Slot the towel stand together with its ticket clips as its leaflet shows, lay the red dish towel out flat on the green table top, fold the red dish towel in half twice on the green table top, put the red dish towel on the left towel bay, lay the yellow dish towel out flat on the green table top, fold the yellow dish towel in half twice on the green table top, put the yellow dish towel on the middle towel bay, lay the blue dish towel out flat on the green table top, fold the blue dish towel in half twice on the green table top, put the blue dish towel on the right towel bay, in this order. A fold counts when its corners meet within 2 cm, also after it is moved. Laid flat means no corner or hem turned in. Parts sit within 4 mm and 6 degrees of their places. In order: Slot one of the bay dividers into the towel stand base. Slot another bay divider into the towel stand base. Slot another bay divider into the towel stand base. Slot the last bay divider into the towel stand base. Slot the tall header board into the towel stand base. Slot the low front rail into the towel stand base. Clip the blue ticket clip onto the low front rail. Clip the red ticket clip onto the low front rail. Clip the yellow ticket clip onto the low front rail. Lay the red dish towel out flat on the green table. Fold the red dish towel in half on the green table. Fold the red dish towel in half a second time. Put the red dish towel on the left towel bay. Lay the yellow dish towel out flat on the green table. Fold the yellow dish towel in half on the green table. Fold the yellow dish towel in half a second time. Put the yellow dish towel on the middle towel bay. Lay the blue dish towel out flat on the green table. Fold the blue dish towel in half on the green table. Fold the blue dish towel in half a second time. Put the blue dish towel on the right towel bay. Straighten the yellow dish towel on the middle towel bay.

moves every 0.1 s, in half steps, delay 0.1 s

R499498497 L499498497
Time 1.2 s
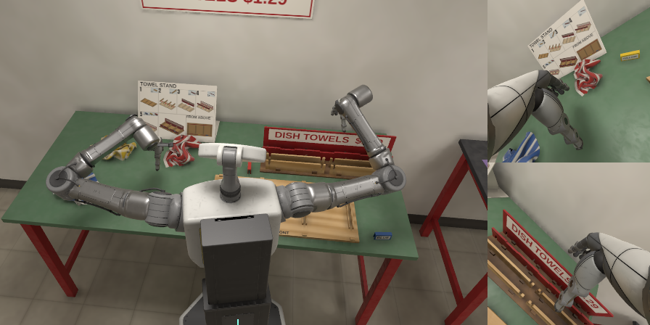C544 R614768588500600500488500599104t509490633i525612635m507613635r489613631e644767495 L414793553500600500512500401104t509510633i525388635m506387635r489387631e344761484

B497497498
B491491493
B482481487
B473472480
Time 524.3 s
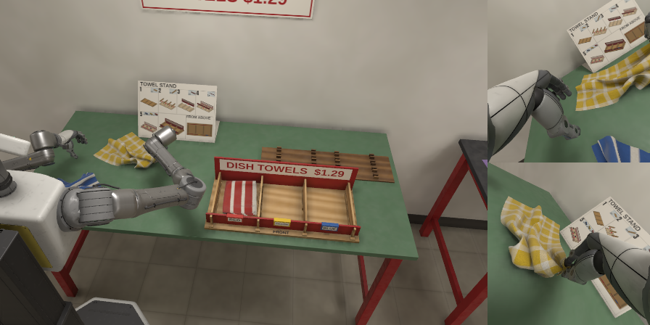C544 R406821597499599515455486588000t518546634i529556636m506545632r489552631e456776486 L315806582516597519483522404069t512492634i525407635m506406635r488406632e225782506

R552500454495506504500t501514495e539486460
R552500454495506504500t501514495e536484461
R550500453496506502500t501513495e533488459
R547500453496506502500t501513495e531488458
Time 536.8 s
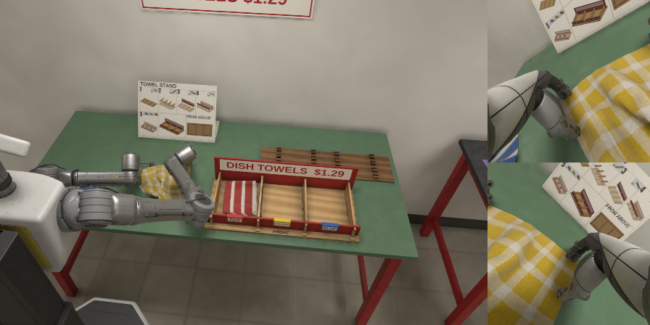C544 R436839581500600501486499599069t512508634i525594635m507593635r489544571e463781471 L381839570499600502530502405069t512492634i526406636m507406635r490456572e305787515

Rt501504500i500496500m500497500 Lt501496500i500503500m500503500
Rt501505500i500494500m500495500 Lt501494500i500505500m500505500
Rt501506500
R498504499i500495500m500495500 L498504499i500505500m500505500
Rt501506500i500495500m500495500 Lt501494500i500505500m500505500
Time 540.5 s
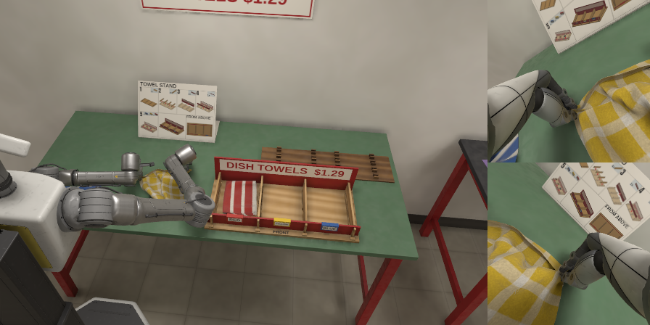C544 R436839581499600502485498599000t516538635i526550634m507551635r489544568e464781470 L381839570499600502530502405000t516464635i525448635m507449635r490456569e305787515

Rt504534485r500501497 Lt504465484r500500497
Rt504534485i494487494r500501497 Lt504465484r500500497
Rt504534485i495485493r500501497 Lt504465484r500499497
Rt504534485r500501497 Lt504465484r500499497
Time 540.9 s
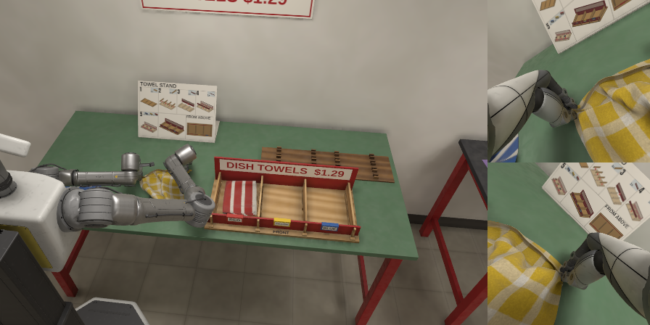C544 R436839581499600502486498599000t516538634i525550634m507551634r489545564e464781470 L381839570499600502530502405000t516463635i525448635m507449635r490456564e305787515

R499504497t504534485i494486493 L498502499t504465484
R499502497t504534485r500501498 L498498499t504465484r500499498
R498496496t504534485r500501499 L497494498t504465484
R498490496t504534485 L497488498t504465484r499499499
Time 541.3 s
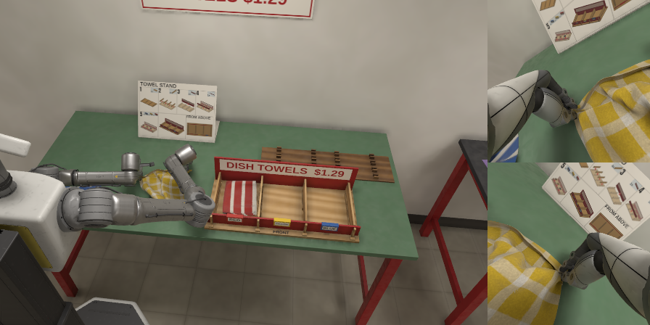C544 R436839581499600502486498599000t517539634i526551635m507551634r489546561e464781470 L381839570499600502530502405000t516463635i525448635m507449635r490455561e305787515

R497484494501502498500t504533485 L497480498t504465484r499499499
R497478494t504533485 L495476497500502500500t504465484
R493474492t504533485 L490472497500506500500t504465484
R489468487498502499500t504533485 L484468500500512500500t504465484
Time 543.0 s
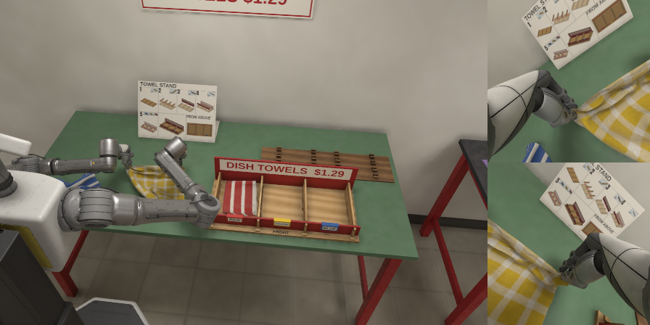C544 R430821572501600500493500600000t517540634i527551635m507551634r489546560e469777466 L371821571500600500499500400000t516463635i525448635m507449635r489454560e284783524

R493478489497502501500t504533485 L493480496497504501500t504465484
R488462481495504501500t504532485 L490462494496508500500t504465484
R481444473493506500500t504532485 L483444493493514500500t504465484
R477428468491506499500t504532485 L479430493491516499500t504465484
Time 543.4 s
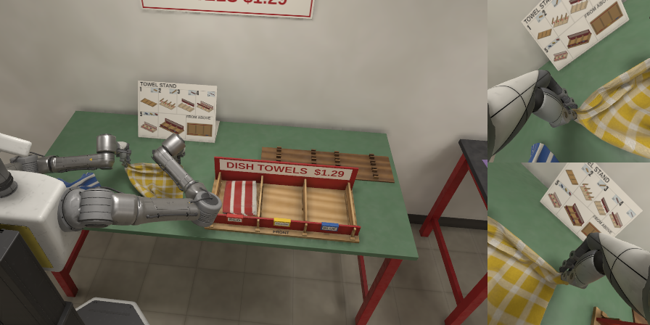C544 R429815569500600498495502600000t517540634i527551635m507551634r489546560e470775466 L370815570500600498494498400000t516463635i525448635m507449635r489454560e283781525

R472422464488508500500t504533485 L476424489490516501500t504465484e479460525
R471418463487506502500t504532485 L475420488488516500500t504465484
R470418464487504502500t504532485 L472418484487512502500t504465484
R465416468487504502500t504532485 L468420479487508502500t504465484
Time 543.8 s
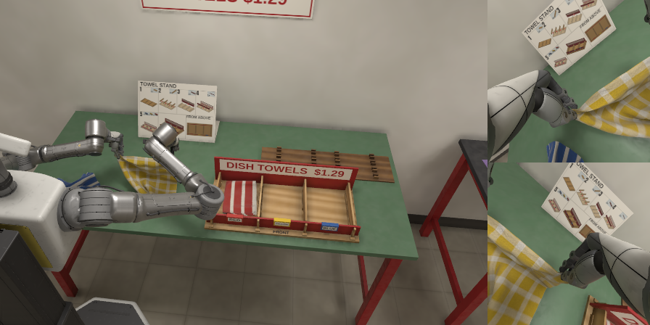C544 R423799562499600490500510600000t517540634i527551635m507551634r489546560e472768469 L365799567499600490483490402000t516463635i525448635m507449635r489454560e278774529

R462416469486502501500t504532485 L466418476487504502500t504465484e474442529
R460418470483500502500t504532485 L461418475486502501500t504465484e461408540
R459416472485500503500t504532485 L458418473485500503500t504465484e454388540
R458418473485500503500t504532485e492448546 L459418472485500503500t504465484e452380532
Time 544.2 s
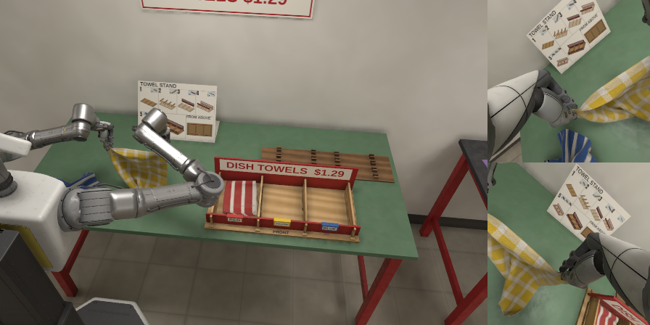C544 R416782555498598481501520598000t517540634i527551635m507551634r489546560e473759476 L358782562498598481479481404000t516463635i525448635m507449635r489454560e271762535

R459418472485500503500t504532485e498422543 L460418470485500503500t504465484e451374525
R455422470486500501500t504532485e503400534 L456422468485500503500t504465484e449374517
R451428465486500501500t504532485e501402531 L450428467485498503500t504465484e442376501
R442436460485500503500t504532485e491412532 L443438463483498502500t504465484e439392493
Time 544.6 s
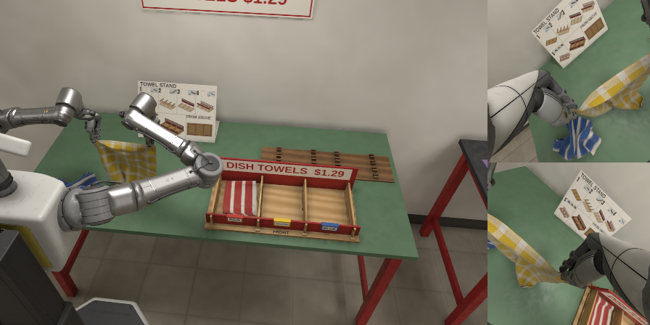C544 R407766548497596471501529596000t517540634i527551635m507551635r489546560e472743484 L349766555496596472480471406000t516463635i525448635m507449635r489454560e260736540

R434444458484500504500t504532485e487416531 L436446459483500502500t504465484e436410484
R432452459484500504500t504532485e478430534 L431452456483500502500t504465484e436440479
R429454455485500503500t504532485e474430533 L429454455483498502500t504465484
R429454455485500503500t504532485e467436537 L431456456483498502500t504465484
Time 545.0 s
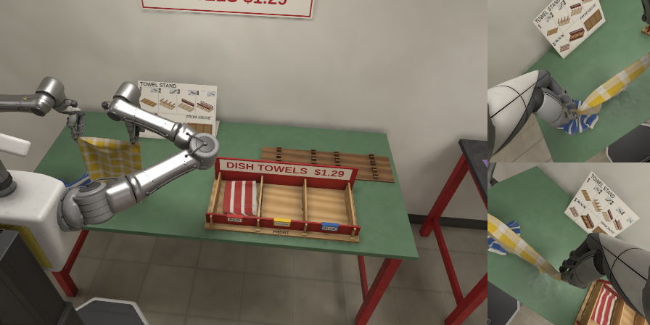C544 R394755539495592461501540592000t517540634i527551635m507551635r489546560e470726490 L336755545495592461480461410000t516463635i525448635m507449635r489454560e246717537

R429454455485500503500t504532485e465444537 L431456456485500503500t504465484
R434458458485500503500t504532485e466440531 L434458458485500503500t504465484
R439464461485500503500t504532485e467454530 L439464461485500503500t504465484
R453470469489500503500t504532485e472474525 L455472470487500502500t504465484
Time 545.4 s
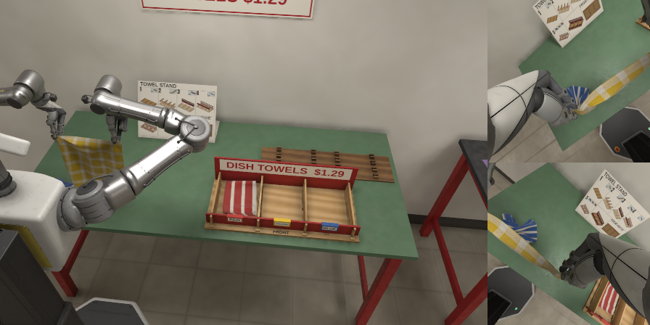C544 R380746529495587451501549587000t517540634i527551635m507551635r489546560e464712496 L322746536494587452481451415000t516463635i525448635m507449635r489454560e234711531

R470480480494500503500t504532485e481488517 L471480481492500502500t504465484
R485490489496500502500t504532485 L487488490t504465484
Rt504532485 Lt504465484
Rt504532485 Lt504465484
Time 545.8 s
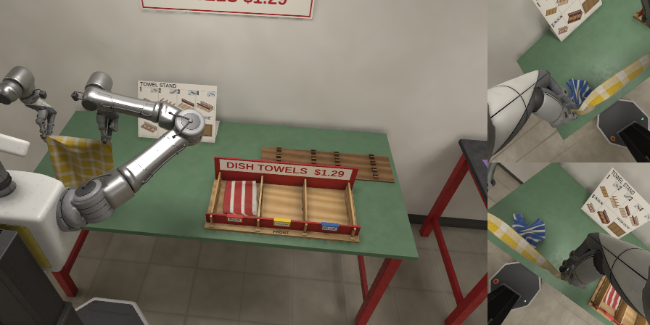C544 R374742526494585447500553585000t517541634i527551635m507551635r489546560e459708500 L316742532494585448481448417000t516463635i525448635m507449635r489454560e228708527

Rt504532485 Lt504465484
Rt504532485 Lt504465484
Rt504532485 Lt504465484
Rt504532485 Lt504465484
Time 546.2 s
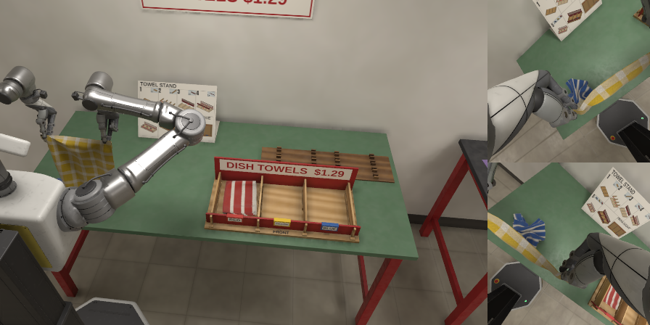C544 R374742526494585447500553585000t517541634i527551635m507551635r489546560e459708500 L316742532493585448481447417000t516463635i525448635m507449635r489454560e228708527

Rt504532485 L501500498t504465484
Rt504532485 Lt504465484
Rt504532485 Lt504465484
Rt504532485 Lt504465484
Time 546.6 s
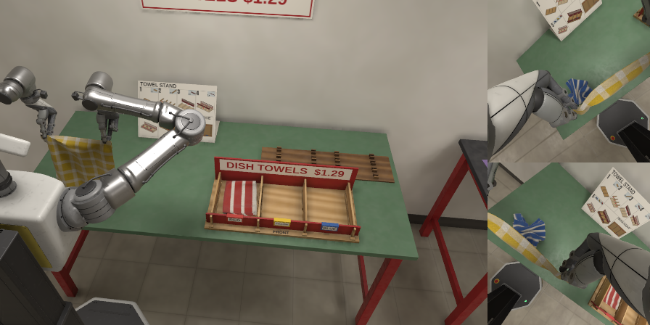C544 R374742526494585447500553585000t517541634i527551635m507551635r489546560e459708500 L316742532493585447481447417000t516463635i525448635m507449635r489454560e228708527

Rt504532485 Lt504465484
Rt504532485 Lt504465484 B499498500
Rt504532485 Lt504465484 B495492500
Rt504532485 Lt504465484 B489482500
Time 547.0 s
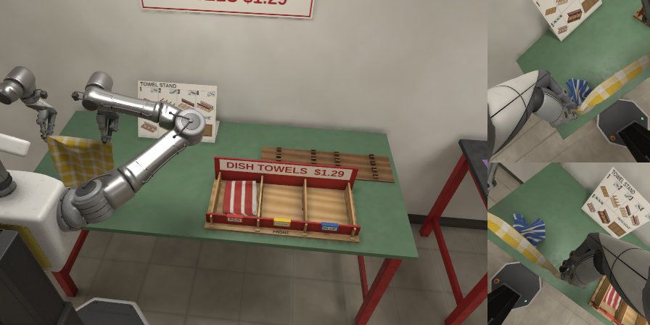C544 R374742525494585447500553585000t517541634i527551635m507551635r489546560e460708499 L317743532493585447481447417000t516463635i525448635m507449635r489454560e229708527

Rt504532485 Lt504465484 B483472501
Rt504532485 Lt504465484 B478462501
Rt504532485 Lt504465484 B473454500
Rt504532485 L506498494t504465484 B469449500
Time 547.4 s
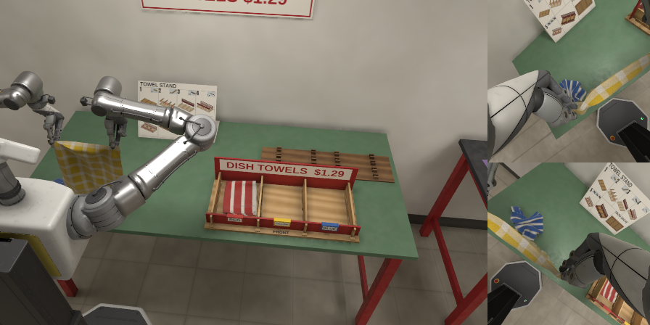C544 R386742516494585447500553585000t517541634i527551635m507551635r489546560e470707491 L329742522494585447482447417000t516463635i525448635m507449635r489454560e239707519

Rt504532485 Lt504465484 B467446501
Rt504532485 Lt504465484 B467444501
Rt504532485 Lt504465484 B468445501
Rt504532485 Lt504465484 B469448501
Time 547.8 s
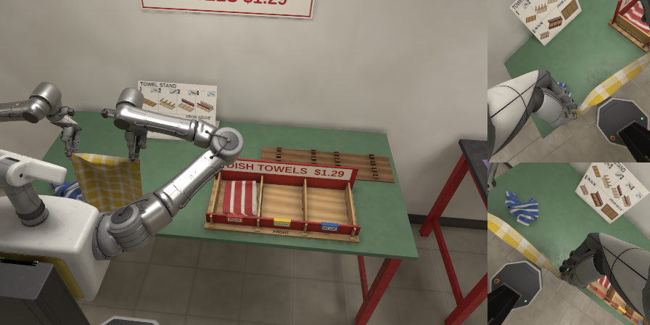C544 R408742499494585447499553585000t517541634i527551635m507551635r489546560e491708476 L350742505494585448482447417000t516463635i525448635m507449635r489454560e260708502

Rt504532485 Lt504465484 B472453501
Rt504532485 Lt504465484 B476460500
Rt504532485 Lt504465484 B482469500
Rt504532485 Lt504465484 B488479500
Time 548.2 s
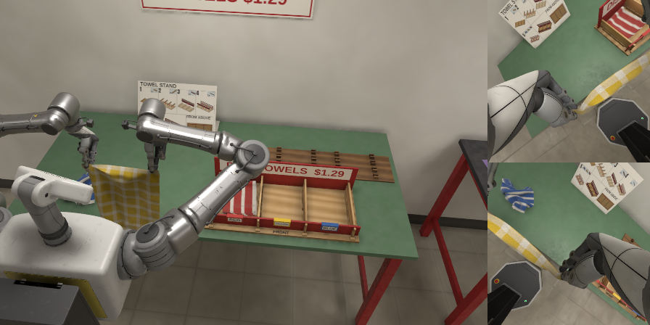C544 R427742485493585447499553585000t517541634i527551635m507551635r489546560e509708462 L369742491493585448482447417000t516463635i525448635m507449635r489454560e278708488

R492498502t504532485 Lt504465484 B494490500
Rt504532485 Lt504465484
Rt504532485 Lt504465484
Rt504532485 Lt504465484
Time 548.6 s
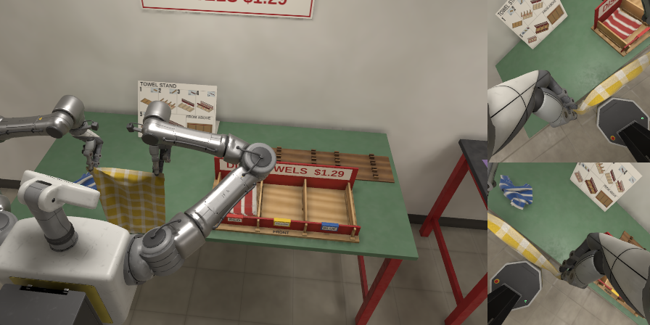C544 R430742483494585447499553585000t517541634i527551635m507551635r489546560e514708458 L372743489494585447482447417000t516463635i525448635m507449635r489454560e283708484

Rt504532485 Lt504465484
Rt504532485 L504496493t504465484
Rt504532485 Lt504465484
Rt504532485 Lt504465484
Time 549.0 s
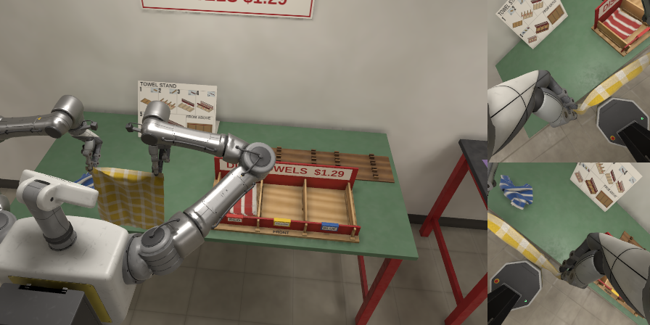C544 R430742483494585447499553585000t517541634i527551635m507551635r489546560e515708458 L372742489494585448482447417000t516463635i525448635m507449635r489454560e284708484

Rt504532485 Lt504465484
Rt504532485 Lt504465484
Rt504532485 Lt504465484
Rt504532485 Lt504465484
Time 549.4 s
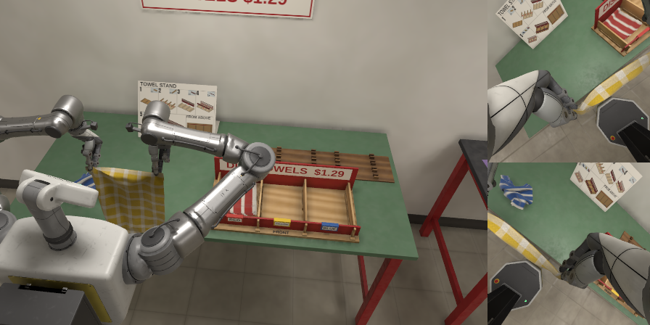C544 R429742483494585447499553585000t517541634i527551635m507551635r489546560e515708458 L371743489494585447482447417000t516463635i525448635m507449635r489454560e284708484

Rt504532485 Lt504465484
Rt504532485 Lt504465484
Rt504532485 Lt504465484
Rt504532485 Lt504465484
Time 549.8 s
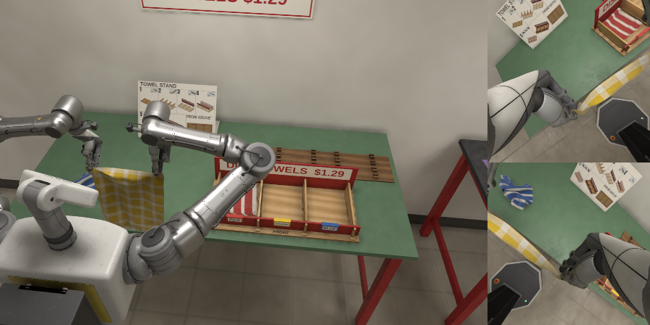C544 R430742483494585447499553585000t517541634i527551635m507551635r489546560e515708458 L372743489494585447482447417000t516463635i525448635m507449635r489454560e284708484

Rt504532485 Lt504465484
Rt504532485 Lt504465484
Rt504532485 Lt504465484
Rt504532485 Lt504465484
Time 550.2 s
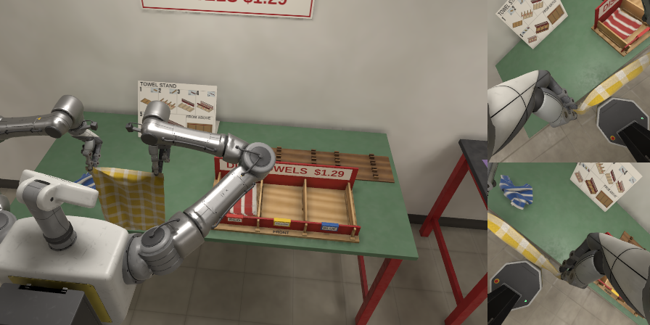C544 R429742483494585447499553585000t517541634i527551635m507551635r489546560e515708458 L372743489494585447482447417000t516463635i525448635m507449635r489454560e284708484

Rt504532485 Lt504465484
Rt504532485 Lt504465484
Rt504532485 Lt504465484
Rt504532485 Lt504465484
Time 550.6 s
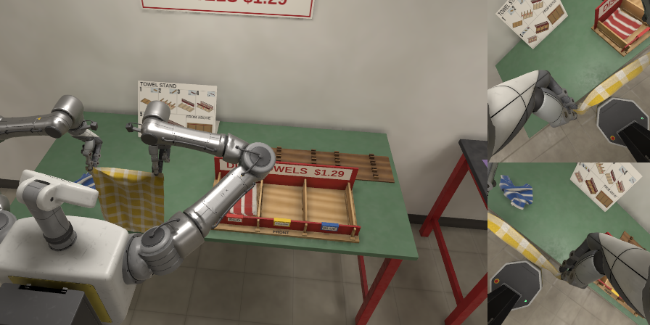C544 R429742483494585447499553585000t517541634i527551635m507551635r489546560e515708458 L372743489494585447482447417000t516463635i525448635m507449635r489454560e284708484

Rt504532485 Lt504465484
Rt504532485 Lt504465484
Rt504532485 Lt504465484
Rt504532485 Lt504465484
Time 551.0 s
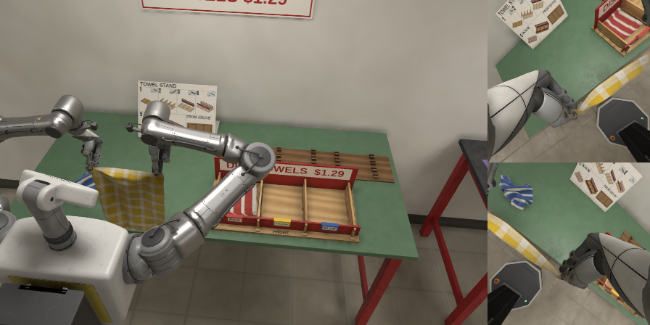C544 R429742483494585447499553585000t517541634i527551635m507551635r489546560e515708458 L372743489494585447482447417000t516463635i525448635m507449635r489454560e284708484

Rt504532485 Lt504465484
Rt504532485 Lt504465484
Rt504532485 Lt504465484
Rt504532485 Lt504465484
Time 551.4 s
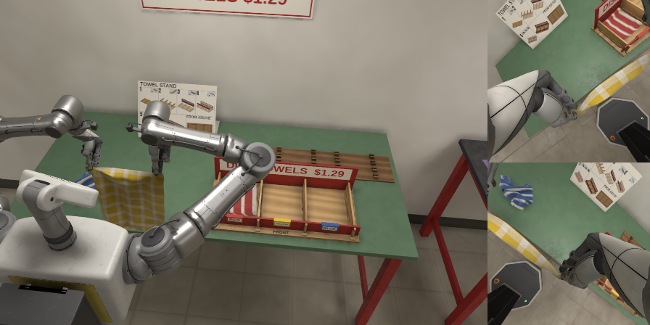C544 R429742483494585447499553585000t517541634i527551635m507551635r489546560e515708458 L372743489494585447482447417000t516463635i525448635m507449635r489454560e284708484

Rt504532485 Lt504465484
Rt504532485 Lt504465484
Rt504532485 Lt504465484
Rt504532485 Lt504465484
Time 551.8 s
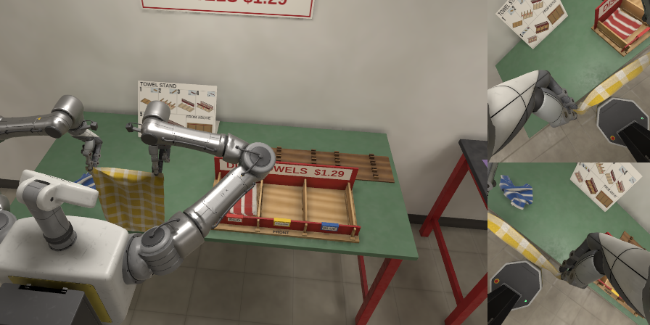C544 R429742483494585447499553585000t517541634i527551635m507551635r489546560e515708458 L372743489494585447482447417000t516463635i525448635m507449635r489454560e284708484

Rt504532485 Lt504465484
Rt504532485 Lt504465484
Rt504532485 Lt504465484
Rt504532485 Lt504465484
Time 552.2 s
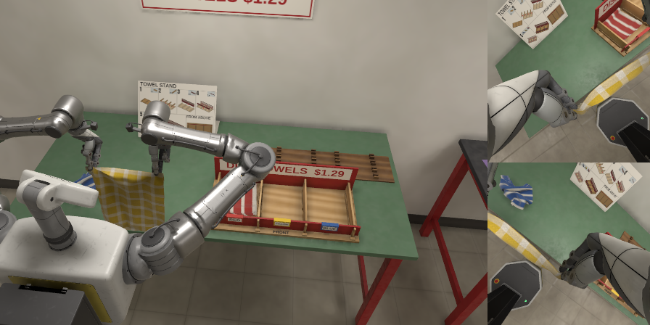C544 R429742483494585447499553585000t517541634i527551635m507551635r489546560e515708458 L372743489494585447482447417000t516463635i525448635m507449635r489454560e284708484

Rt504532485 Lt504465484
Rt504532485 Lt504465484
R499502497t504532485 L499502497t504465484
R499512497t504532485 L499512497t504465484
R499528497t504532485 L498528499497500501500t504465484
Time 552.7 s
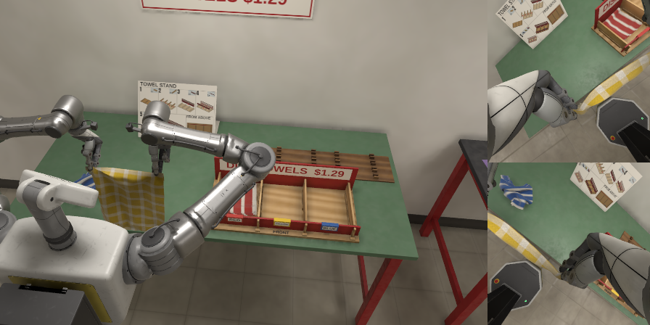C544 R429743483494585447499553585000t517541634i527551635m507551635r489546560e515708458 L372743489494585447482447417000t516463635i525448635m507449635r489454560e283708484

R498548499497500501500t504532485 L498548499t504465484
R498564499496500500500t504532485 L498562499497500501500t504465484
R498574499496500500500t504532485 L497572501496500500500t504465484
R499578497496500502500t504532485 L497578501496500500500t504465484
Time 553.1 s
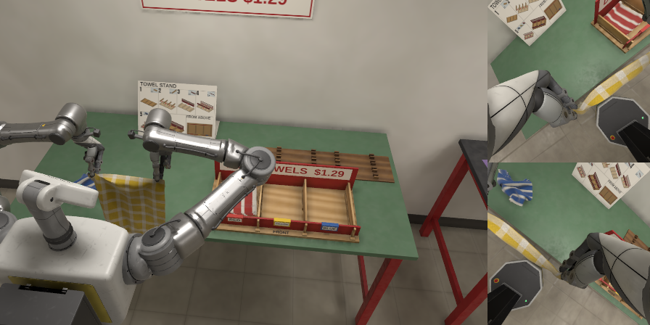C544 R429752483494584445499555584000t517541634i527551635m507551635r489546560e515714458 L371752489493584446482445418000t516463635i525448635m507449635r489454560e283714484

R499580497496502502500t504532485 L497580498496500500500t504465484
R499578497497502501500t504532485 L498578499t504465484
R498578499496500500500t504532485 L497578501497500501500t504465484
R500576504t504532485 L497576505497500501500t504465484
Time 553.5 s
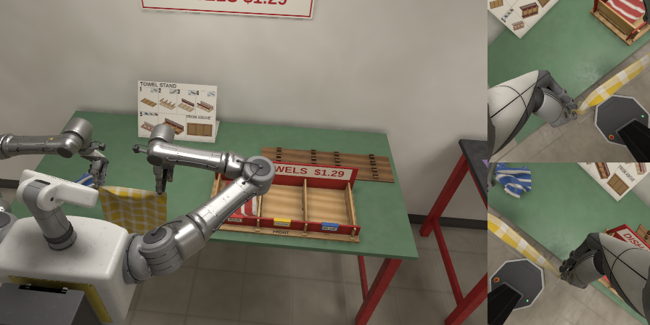C544 R429769483493582443499558582000t517541634i527551635m507551635r489546560e516725458 L371770490493582443482443420000t516463635i525448635m507449635r489454560e281725484

R502572513t504532485 L499572513498500499500t504465484
R503564523503500499500t504532485 L502564524501500498500t504465484
R506556538505500499500t504532485 L505554540505500499500t504465484
R507548552510500499500t504532485 L507548552510500499500t504465484
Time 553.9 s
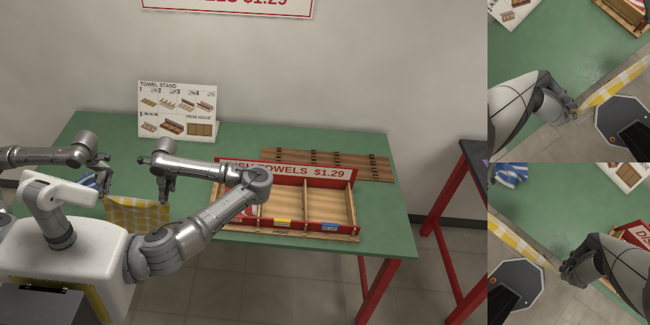C544 R429785486493581441499559581000t517541634i527551635m507551635r489546560e515735459 L371785493493581441482441421000t516463635i525448635m507449635r489454560e281735484

R507542560512502500500t504532485 L507544560512500500500t504465484
R508540562513502498500t504532485 L508540562513500498500t504465484
R512538564514500499500t504532485 L509538565514500496500t504465484
R509536565517500498500t504532485 L509536565515500497500t504465484
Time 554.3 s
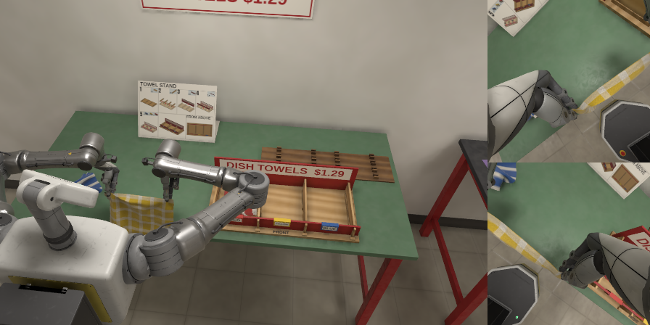C544 R431796499494584447500554584000t517541634i527551635m507551635r489546560e513741460 L372796506493584447481446418000t516463635i525448635m507449635r489454560e285742485

R511536566517500498500t504532485 L509536565517498498500t504465484
R509534565517500498500t504532485 L509534565518498497500t504465484
R511534566517500498500t504532485 L511534566518500497500t504465484
R509534565518500497500t504532485 L509534565518500497500t504465484
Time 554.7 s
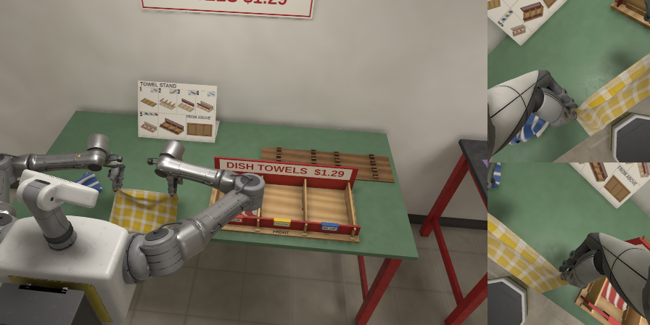C544 R433804514495590456500544590000t517541634i527551635m507551635r489546560e509747461 L374804521495589456481456412000t516463635i525448635m507449635r489454560e288747486

R509532565518502497500t504532485 L510534563518500497500t504465484
R508532562519502499500t504532485 L508532562518500497500t504465484
R508530558519500499500t504532485e482518508 L507530560518500497500t504465484e522516506
R508530555518500497500t504532485 L508528555520498498500t504465484
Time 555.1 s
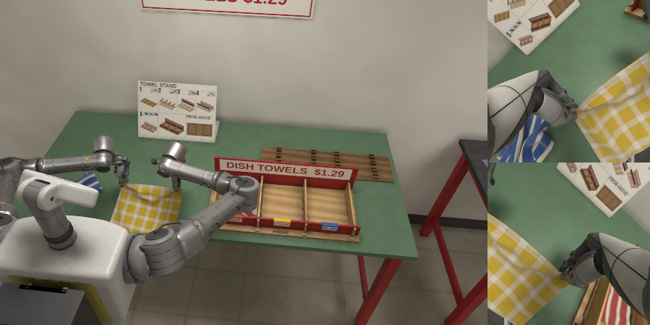C544 R434812529496594467501534594000t517540634i527551635m507551635r489546560e505752463 L376812536496594466480466408000t516463635i525448635m507449635r489454560e293752487

R508526555518500497500t504532485 L509526556520498498500t504465484
R508528555519500499500t504532485 L508528555518500497500t504465485
R508526555519500499500t504532485 L509528553517500498500t504465485
R508526551517500498500t504532485 L507526552517500498500t504465485
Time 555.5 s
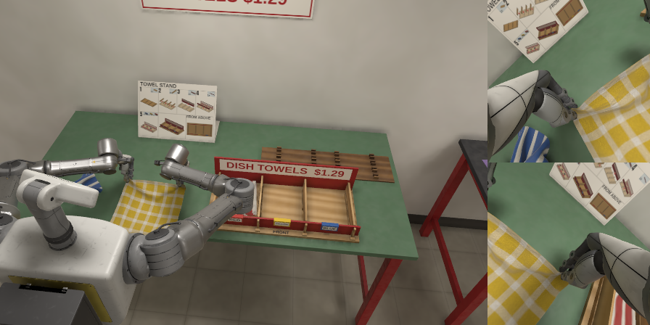C544 R436819541498598478501522598000t517540634i527551635m507551635r489546560e501756465 L377819548497598478480478405000t516463635i525448635m507449635r489454560e297756487

R507524548517500498500t504532485 L507522548516500496500t504465484
R506522545517502498500t504532485 L506520545516500496500t504465484
R506518542515502497500t504532485 L506518542515500497500t504465484
R507514541514500499500t504532485 L505516540515498497500t504465484
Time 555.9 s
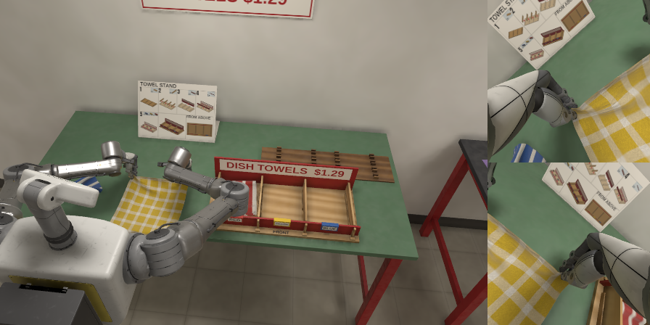C544 R437826553499599489501511599000t517540634i527551635m507551634r489546560e497761466 L379826560499599489479489403000t516463635i525448635m507449635r489454560e302761487

R506512538514500499500t504532485e479508509 L506514538514498496500t504465485
R505510531512500500500t504532485e479510509 L505510531513500498500t504465485
R502506520509500501500t504532485e483510506 L502506520t504465484
R501504510t504532485 L501502510505500499500t504465484
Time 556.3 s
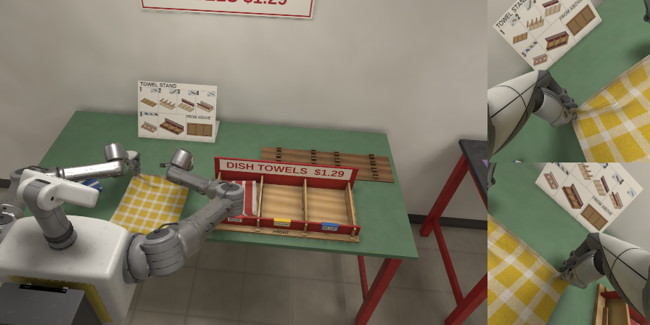C544 R438829561500600497501503600000t517540634i527551635m507551634r489546560e493763467 L380829568500600498479498402000t516463635i525448635m507449635r489454560e306764487

Rt504532485 Lt504465484
R501498498503500499500t504532485 Lt504465484
R499496497t504532485 Lt504465484
Rt504532485 Lt504465484
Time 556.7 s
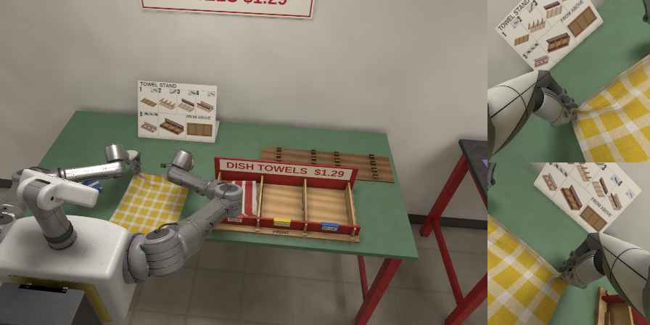C544 R439830563500600500501500600000t517540634i527551635m507551634r489546560e492764467 L380830570500600500479500402000t516463635i525448635m507449635r489454560e307765487

Rt504532485 Lt504465484
Rt504532485 Lt504465484
R501498498t504532485 Lt504465484
Rt504532485 Lt504465484
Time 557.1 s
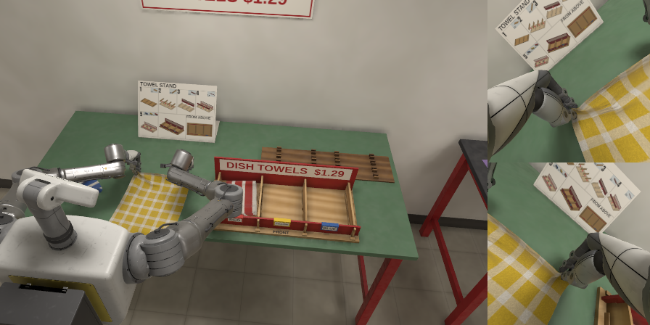C544 R438830563500600500501500600000t517540634i527551635m507551634r489546560e492764467 L380830570500600500479500402000t516463635i525448635m507449635r489454560e307765487

Rt504532485 Lt504465484
Rt504532485 Lt504465484
Rt504532485 Lt504465484
Rt504532485 Lt504465484
Rt504532485 Lt504465484
Rt504532485 Lt504465484
R501498498t504532485 L500498500t504465484
R501498505t504532485 L501498503500498500500t504465484
R502498517500502500500t504532485 L502498508t504465484
R504496530t504532485 L503496515t504465484
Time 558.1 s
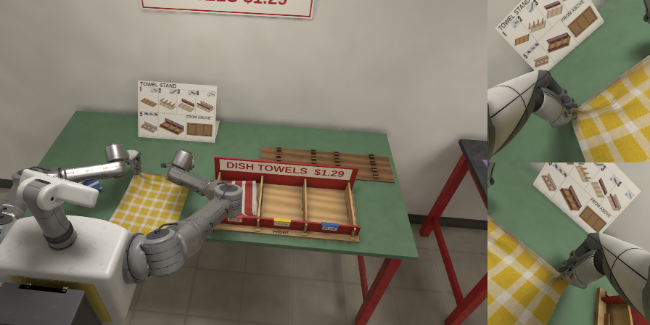C544 R439830564500600500501500600000t517540634i527551635m507551634r489546560e492764467 L380830571500600500480500402000t516463635i525448635m507449635r489454560e307765487

R503496539t504532485 L504496521502498501500t504465484
R505496544500502500500t504532485 L503498523502496501500t504465484
R506498542t504532485 L503498523t504465484
R504496541t504532485 L503498523500498500500t504465484e532490512
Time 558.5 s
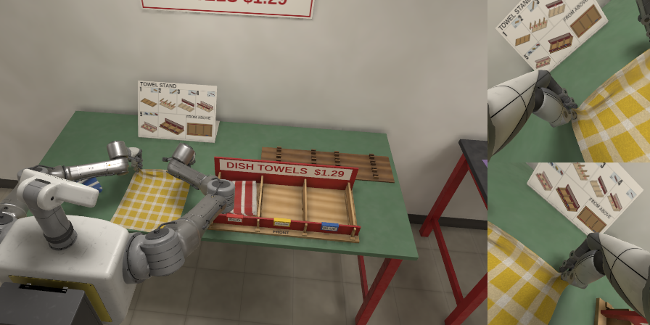C544 R440830573500600499503501600000t517540634i527551635m507551634r489546560e485763471 L381830576500600500482500402000t516463635i525448635m507449635r489454560e312765488

R505498535501502498500t504532485 L502498520500498500500t504465484
R503504523t504532485 L503502511500498500500t504465484
R501508510498500499500t504532485 L501508503497498501500t504465484
R500512500496500500500t504532485 L499512497t504465484
